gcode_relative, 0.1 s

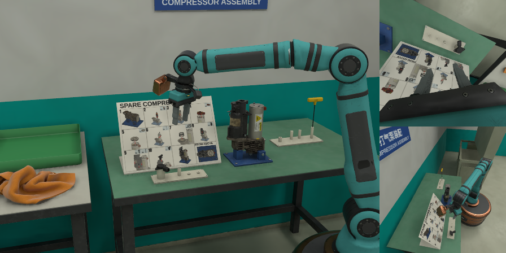R 507 558 977, 14 6 -99, -43 90 -1, 49. Camera -814 1163 1444, 85 -42 -32, -44 -90 0

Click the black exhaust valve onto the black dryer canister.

G91 G1 X-1.9 Y14.5 Z-17.9 A0.2 B-0.2 C-1.0 S49.3
